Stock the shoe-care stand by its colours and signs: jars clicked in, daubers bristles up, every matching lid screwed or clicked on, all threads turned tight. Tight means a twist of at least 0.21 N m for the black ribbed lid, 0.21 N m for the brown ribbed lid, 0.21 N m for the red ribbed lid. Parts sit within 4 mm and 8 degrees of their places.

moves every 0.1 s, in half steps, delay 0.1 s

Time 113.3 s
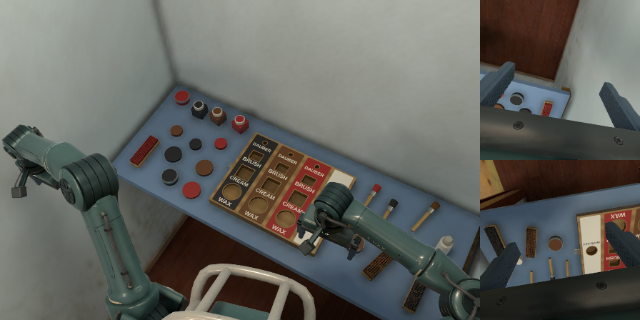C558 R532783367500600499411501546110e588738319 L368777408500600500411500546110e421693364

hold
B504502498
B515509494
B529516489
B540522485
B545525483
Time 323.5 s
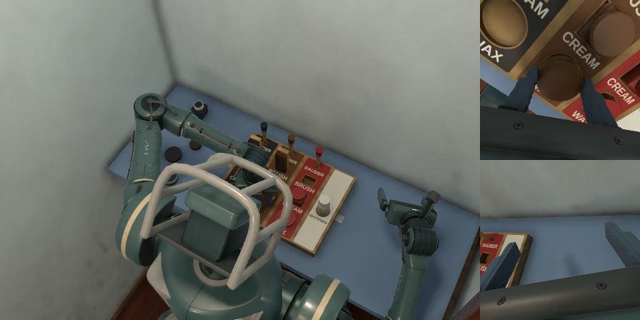C558 R588813415504555584597520483110e567831316 L492831423500600499600500498055e425764456

L500518500
L500518500
L500514500
hold
hold
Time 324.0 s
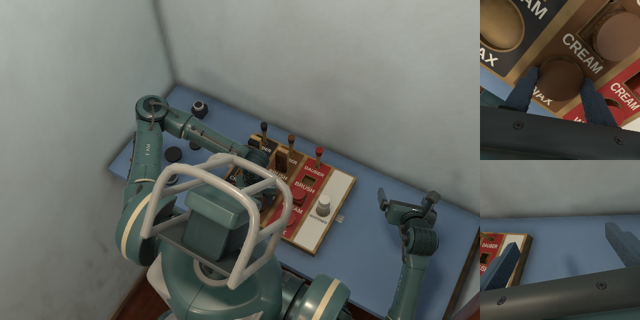C558 R588812415504555584597520483110e567831316 L492835423500600499600500498055e425766456

L498502501500500500510
L498502501500500500509
hold
hold
hold
L500490500
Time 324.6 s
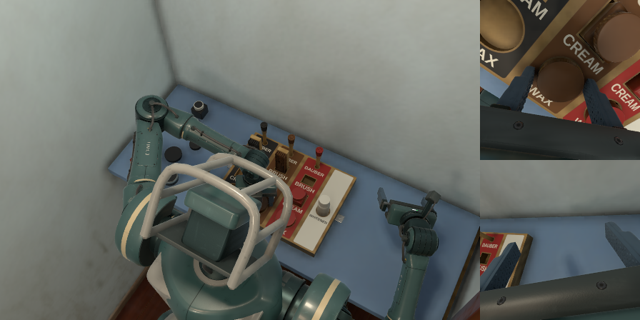C558 R588813415504555584597520483110e567831316 L492835423500600499600500498064e425766456

L500480500
L501482502
L503492501
hold
hold
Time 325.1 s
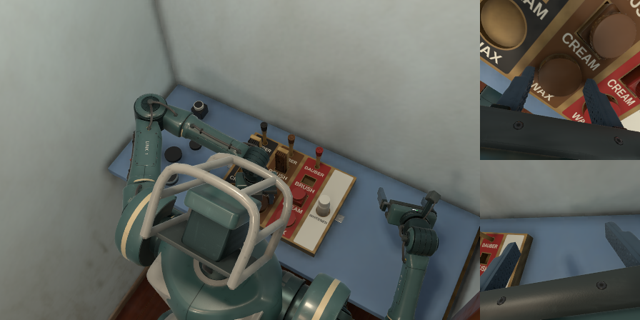C558 R588813415504555584597520483110e567831316 L492832423500600499600500498064e425764456

L500500500500500500473
hold
hold
hold
hold
hold
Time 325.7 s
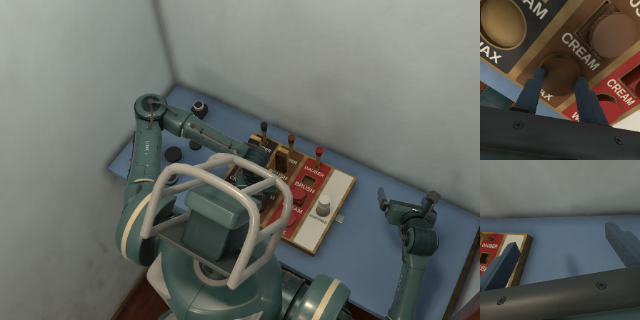C558 R588813415504555584597520483110e567831316 L492832423500600499600500498037e425764456

hold
L500506500
L500510500
hold
L500506500
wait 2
L500516500
L500524500
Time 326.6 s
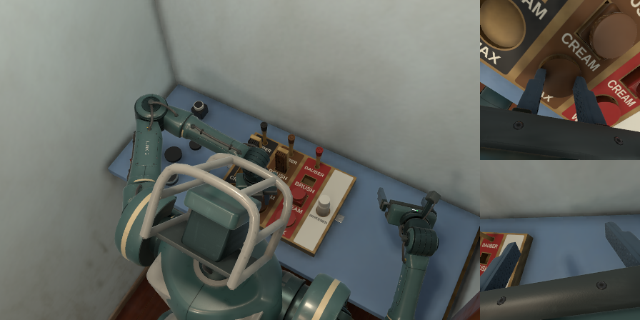C558 R588812415504555584597520483110e567831316 L492832423500600499600500498037e425765456

L497532499
L497538499
L497538499
L497536499
L497526499
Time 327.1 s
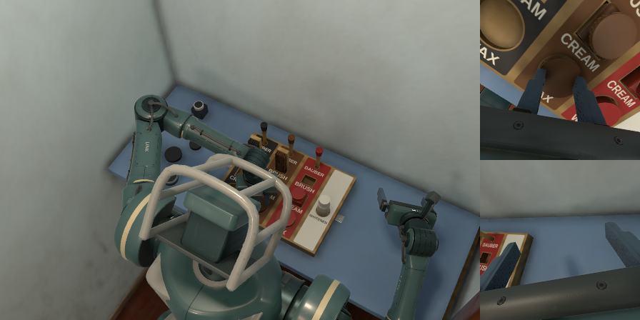C558 R588812415504554584597520483110e567831316 L492833423501600500600499498037e425765456

L497516499
L497510499
L497506499
L497504499
hold
hold
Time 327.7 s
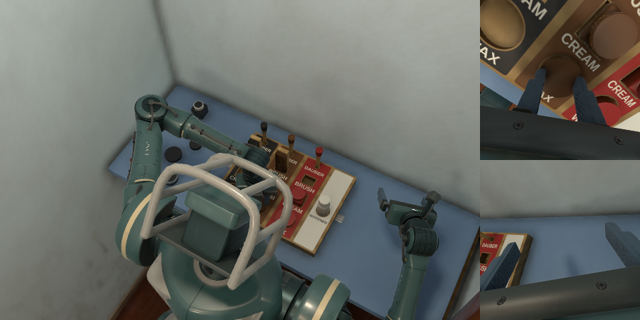C558 R588813415504555584597520483110e567831316 L492833423500600499600500498037e425765456

L494488506500496500500
L485474518500492500525
L469468542500482500500
L450474563500474500500e423482489
L441482576499468498500
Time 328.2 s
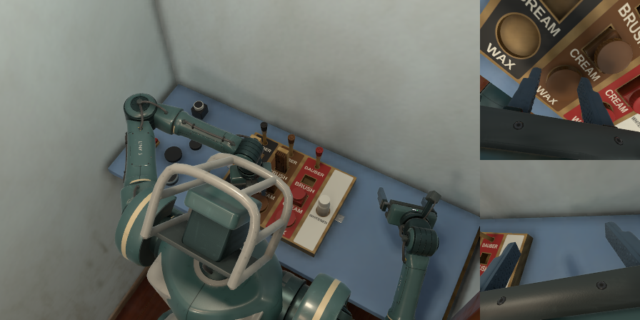C558 R588812416504555584597520483110e567831315 L485827432500600499599500511057e414762455

L438490580500466500500
L438494582500466500500
L438494582500466500500
L437494581500466500500
L438494582501466502500
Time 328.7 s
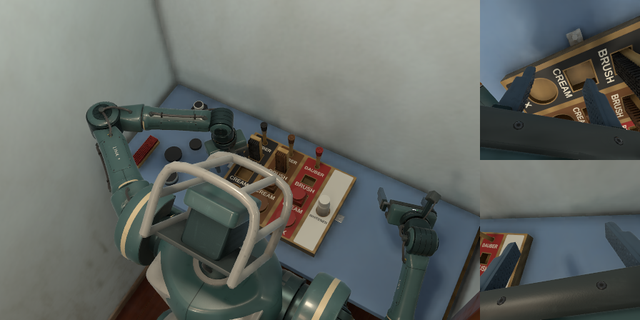C558 R588812415504555584597520483110e566831315 L468824454501600499590499543062e393762448

L438494582501464502500
L439494581500464500500
L438494582500466500500e475494482
L438494582501466502500
L441494583501466502500
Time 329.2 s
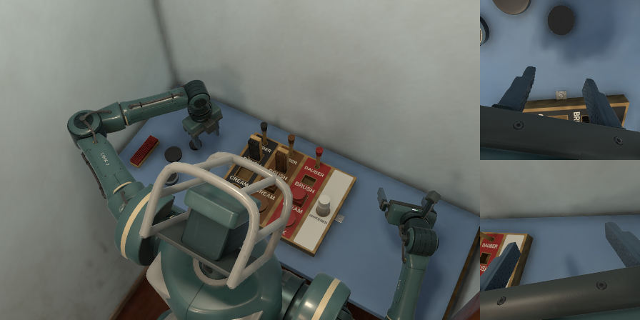C558 R588813415504555584597520483110e567831316 L451823478501600499571500570062e384762442

L446496584500468500500
L457502592500470500500
L472506597501474502500
L493512596503480501500
L511516592503486501500e572500538
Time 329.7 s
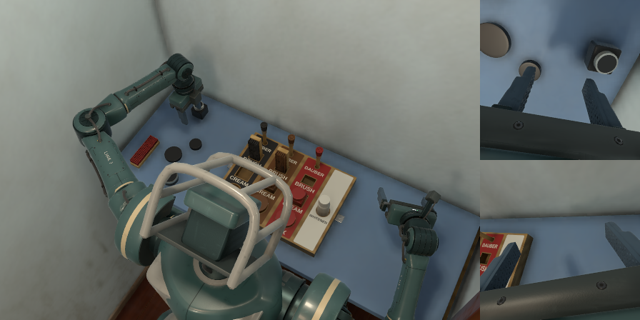C558 R588812415504555584597520483110e567831316 L441823500501600499551501586062e388763445

L520516572501492502500
L522512548
L515506521502500499500
L509502506
hold
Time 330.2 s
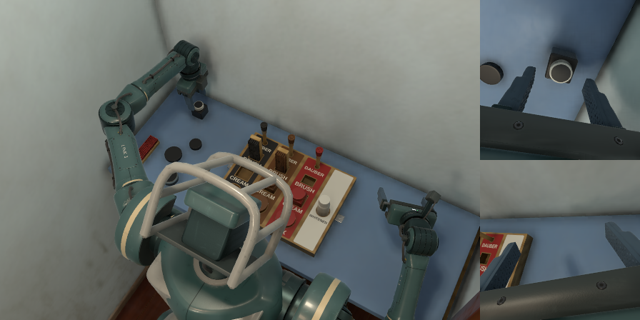C558 R588812415504555584597520483110e567831315 L445826514501600499546500589062e403764452

hold
L500512500500504500500
L499524503501508502500
L501538502501508502500
L500542500
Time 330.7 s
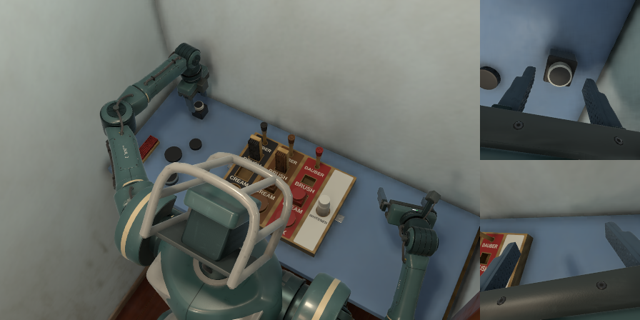C558 R588813415504555584597520483110e567831315 L445831514501600500550500586062e404766452

L498536501
L501526502
L500514500
hold
hold
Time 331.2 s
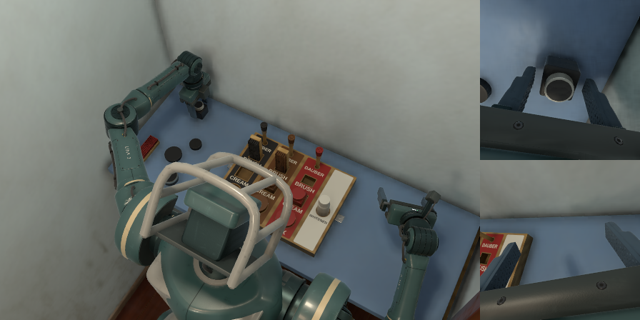C558 R588813415504555584597520483110e567831315 L445837515500600500550500586062e404768452

L502500499500500500467
hold
L500500500
hold
hold
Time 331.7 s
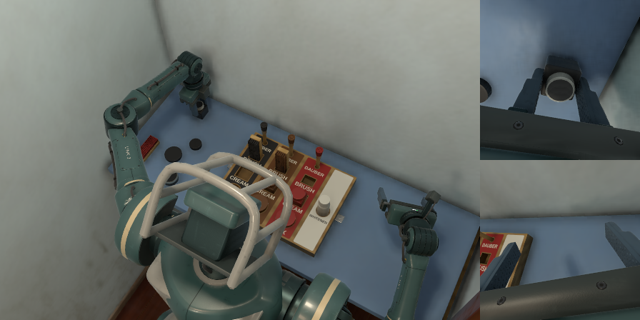C558 R588813415504555584597520483110e567831315 L445837514500600500550500586041e404768452

hold
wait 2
L493488488
L485476472
L476466445499494498500
Re499500498 L475462421499486498500e421476462
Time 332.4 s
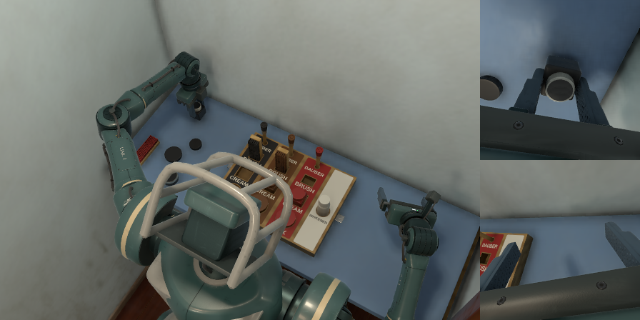C558 R588813416504555584597520483110e567831315 L442833508501600500549500587041e396766449

L488464416500476500500
L508472420498468501500
L525484438498464501500
L535492450497462499500
L539496457497460499500
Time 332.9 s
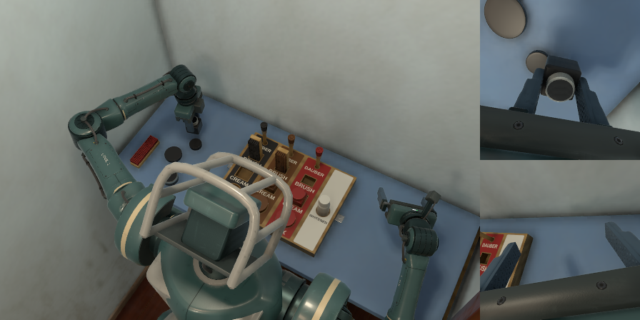C558 R588813415504555584597520483110e567831315 L445826489501600500521500598041e385763443

L541498459500462500500
L542496461500462500500
L542496461500462500500
L539498460500462500500
L539498460500462500500e514492508
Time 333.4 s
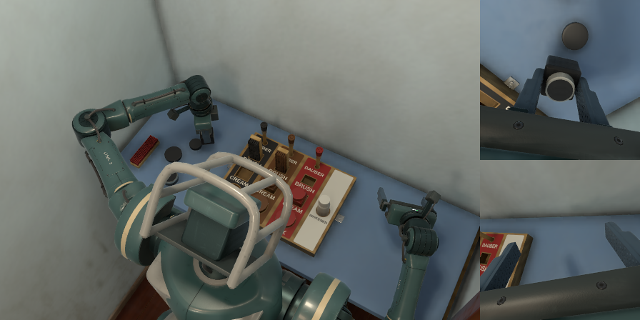C558 R588813416504555584597520483110e567831315 L456825477500600500485500599041e388763445

L539496460499462498500e521488511
L540496462497462499500e524494513
L542496461498460501500
L541498459500462500500
L539496460500462500500
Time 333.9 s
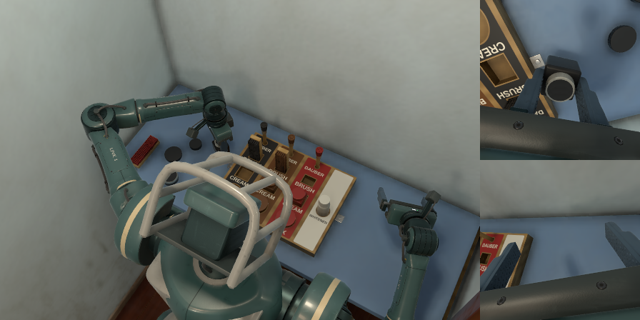C558 R588813416504555584597520483110e566831315 L467825466500600499450500587041e394761448

L540496462500462500500
L540498462500462500500
L540498462499462498500
L539502460499462498500e535492511
L535510462500464500500e535496511
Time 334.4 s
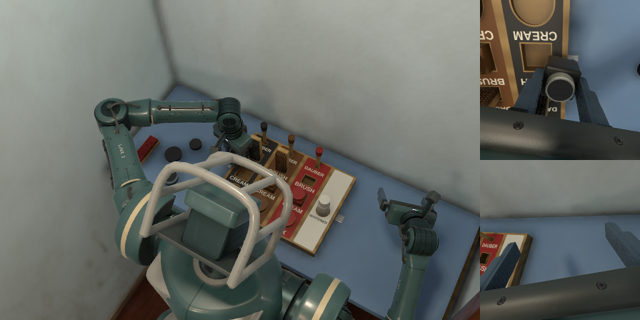C558 R588813416504555584597520483110e567831315 L478824455500600499423501564041e403761452

L528518473500474500500
L517524482500484500500
L508516490500490500500
hold
L500500500
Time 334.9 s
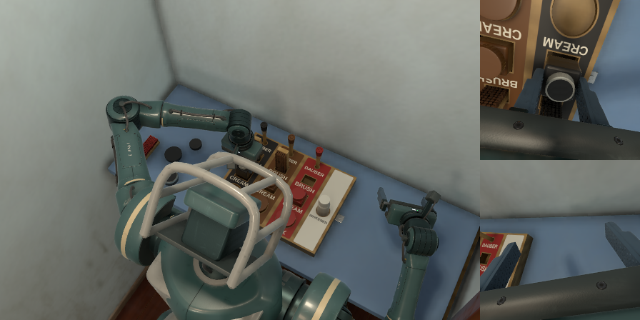C558 R588813416504555584597520483110e567831315 L482828451500600499414500551041e408762453

hold
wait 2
L498510501
L498520501
L500526500
L502524499
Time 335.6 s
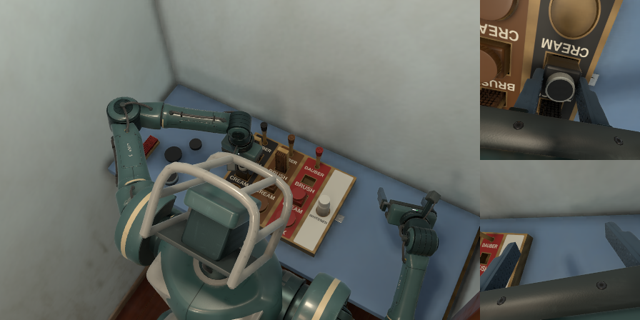C558 R588813416504555584597520483110e567831315 L482831451500600499414500551041e408763453

L500520500
L501514502
hold
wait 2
L500514500
L500524500
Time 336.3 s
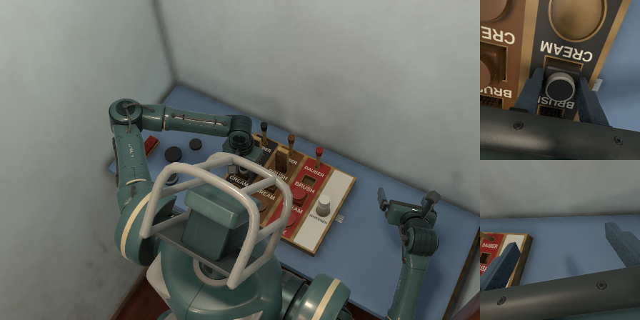C558 R588812415504555584597520483110e567831315 L482835451500600499414500551041e408765454

L500534500
L498542501
L498542501
hold
L500528500
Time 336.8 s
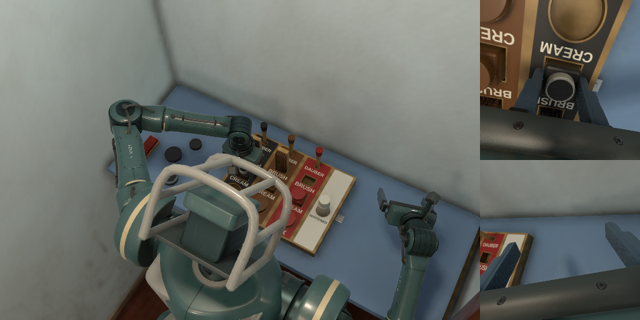C558 R588812415504554584597520483110e567831315 L482835451500600499414500551041e408766454

L501516502
L501506502
L501496502
hold
L501494502
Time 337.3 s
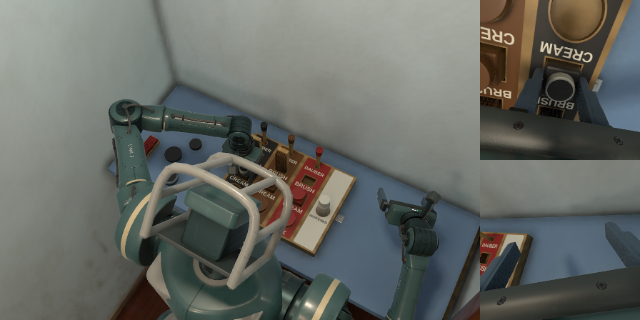C558 R588813415504555584597520483110e567831315 L482835451500600499414500551041e408766453

hold
hold
L501494502500502500515
Le501492502
hold
L499502498
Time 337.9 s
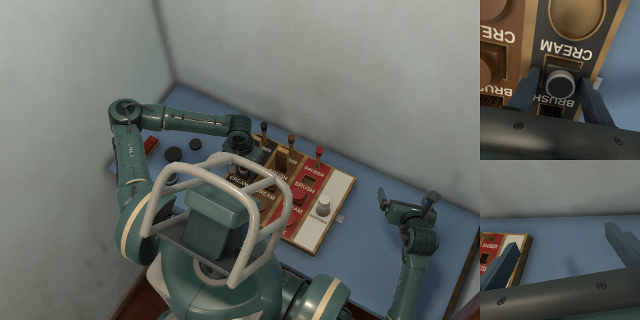C558 R588812415504555584597520483110e567831315 L482834451500600499414500552056e408765454

hold
hold
L500500500
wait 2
L500478500
L498458501500498500500
L487456510500494500500
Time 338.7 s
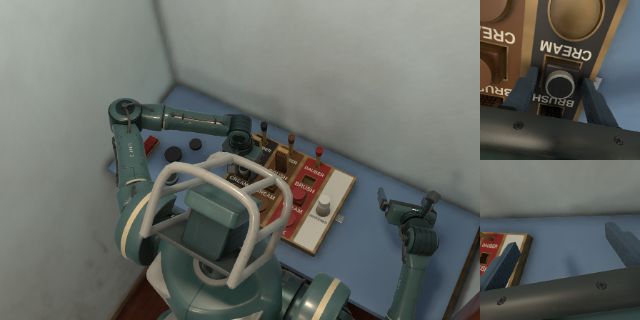C558 R588813416504555584597520483110e567831315 L482831451500600499414500552056e408763453

L470464523500488500505
L446476542500480500500
L428490555500474500500e438492475
L419500563500470500500
L419506563500470500500
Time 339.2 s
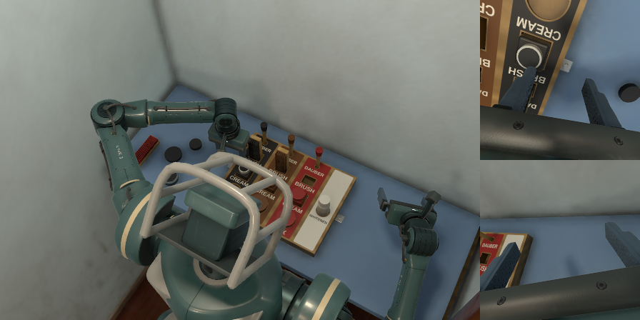C558 R588813415504555584597520483110e567831316 L469824461500600499407501536061e393761448

L419510563500470500500
L419514563500470500500
L422526560501470502500
L432538553501474502500
L455542537500482500500
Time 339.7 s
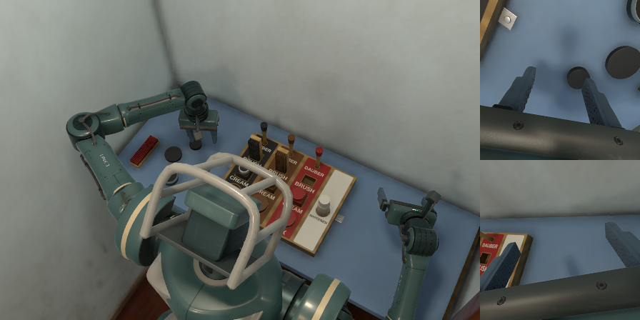C558 R588812415504555584597520483110e567831316 L447829478500600499400500508061e382764441

L476538519500492500500
L491522505
L498506501
hold
hold
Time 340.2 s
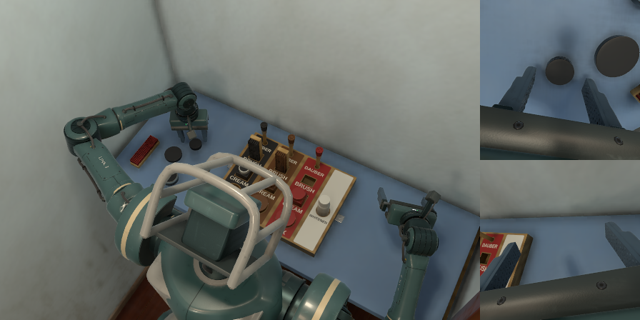C558 R588813415504555584597520483110e567831316 L442835482500600499400500502061e381766440

L502516499500498500500e505498504
L502530499e505500504
L500534500
L500528500
L500516500
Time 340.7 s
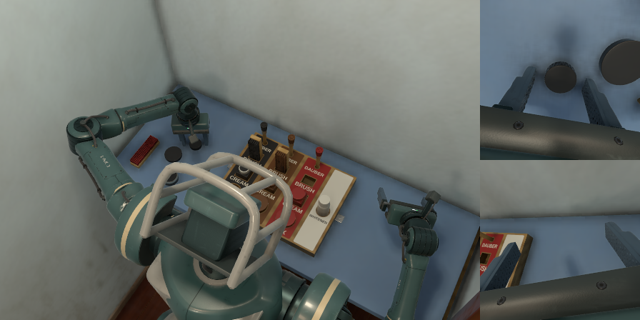C558 R588813416504555584597520483110e567831315 L443842482500600499400500501061e383767441

hold
hold
L500500500502500499467
hold
L500500500500500500500
hold
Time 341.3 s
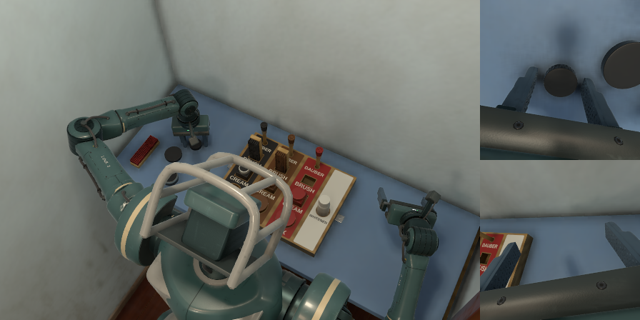C558 R588812415504555584597520483110e567831315 L443843482501600500400501501047e382767441

hold
hold
hold
hold
L505478497500498500500
L514454489500494500500
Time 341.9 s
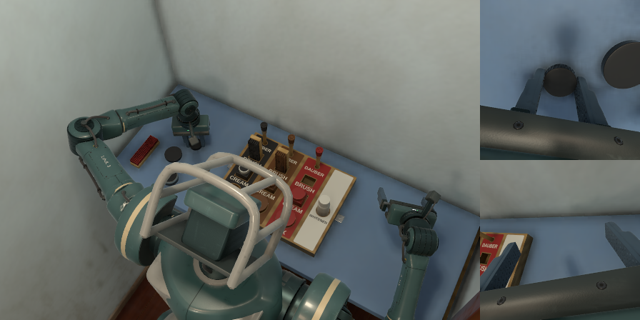C558 R588813416504555584597520483110e567831315 L443842482501600500400501501038e382766441

L538444470500486500500
L561446451500478500500
L574456441500472500500
L581468437498470501500e542482526
L583474436498468501500
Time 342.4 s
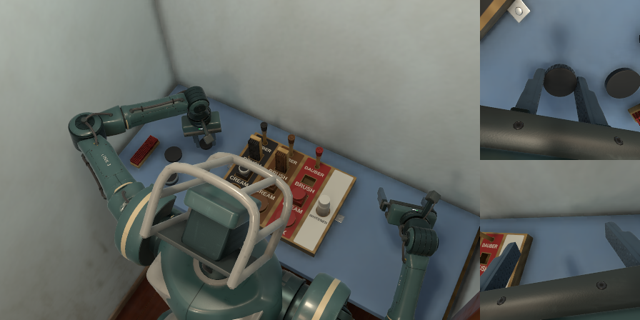C558 R588813415504555584597520483110e567831315 L457829471500600500402500483038e388763445

L584478435500468500500
L583484436499468498500
L579492438499470498500
L560504452500478500500e559494520
L538514470500486500500
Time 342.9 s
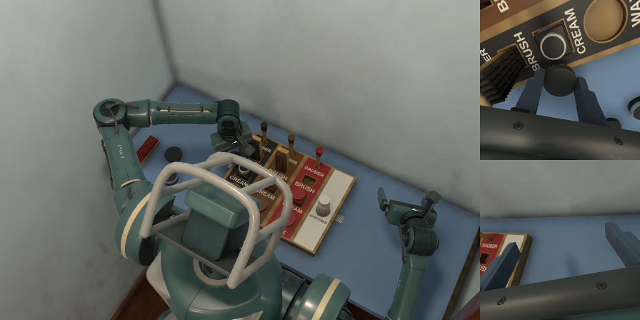C558 R588813415504555584597520483110e567831315 L479824453500600500410500456038e405761453

L518512487499492498500
hold
hold
hold
L498508501
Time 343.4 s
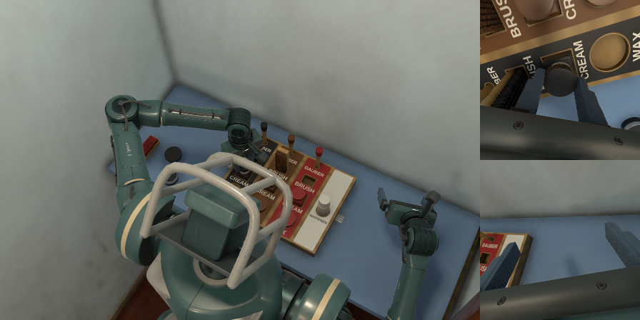C558 R588812415504555584597520483110e567831315 L482826450500600499413500451038e408761453

L498516501
L500518500
L500514500
hold
hold
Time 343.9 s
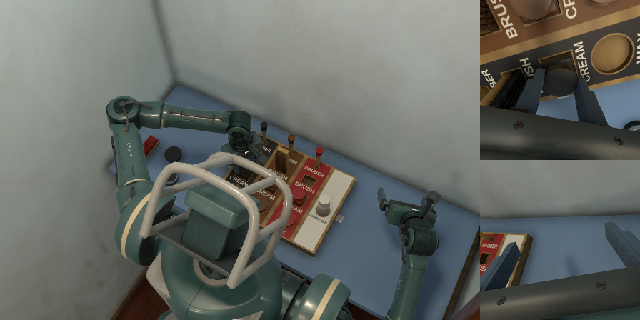C558 R588812415504555584597520483110e567831315 L482830451500600500413500451038e408763453

hold
L500502500500526500500
L500502500500554500500
L500502500500578500500
L500502500500594500500e500498500
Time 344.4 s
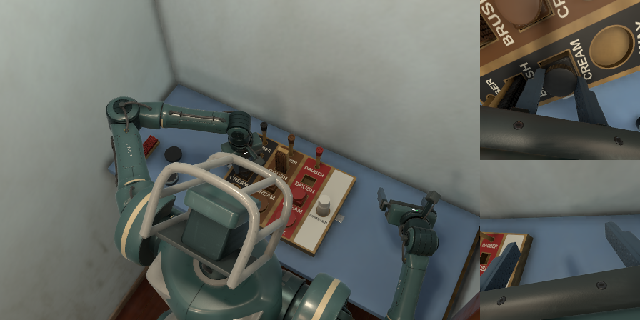C558 R588813415504555584597520483110e567831315 L482830451500600500403500477038e407763453

L500502500500602500500
L500502500500602500500
Re500502500 L500502500500602500500e500496500
L500502500500602500500
L500502500500602500500
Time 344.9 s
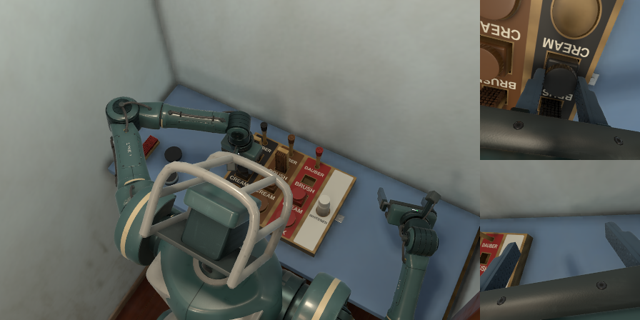C558 R588813415504555584597520483110e566831315 L482830451501600499425501566038e407762453

L500502500500600500500
L500502500500602500500e500498500
L500502500500602500500
L500502500500602500500
L500502500500602500500
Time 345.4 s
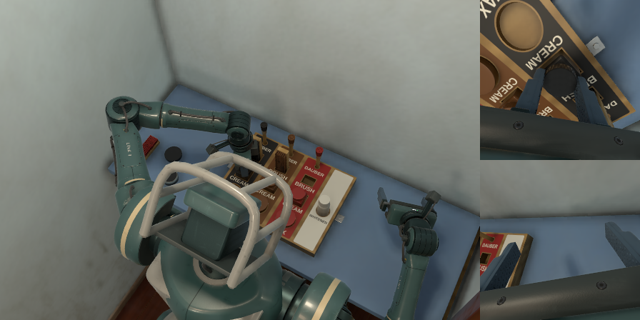C558 R588812415504555584597520483110e566830315 L482830450501600499512501599038e407763453

L500502500500600500500e500496500
L500502500500602500500
L500502500500602500500
L500502500500602500500
L500502500500602500500e500496500
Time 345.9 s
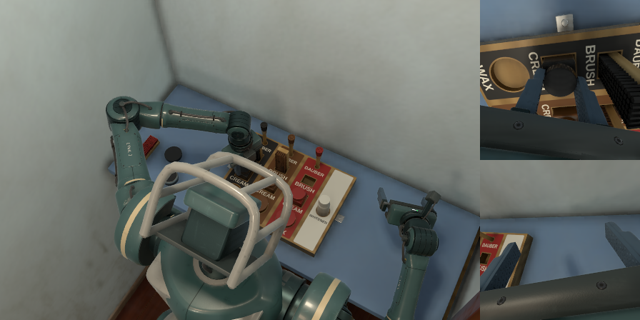C558 R588813415504555584597520483110e566831315 L482830450500600498588500547038e408763453

L500502500500602500500
L500502500500602500500
L500502500500602500500
L500502500500602500500e500496500
L501502502500602500500
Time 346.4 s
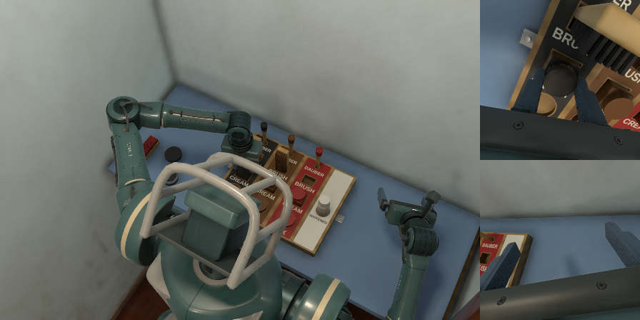C558 R588812415504555584597520483110e567831316 L482830450500600499589500454038e408762453

L501502502500602500500
L501502502500600500500e503498501
L500502500500586500500
L500502500500564500516
L500502500500536500500
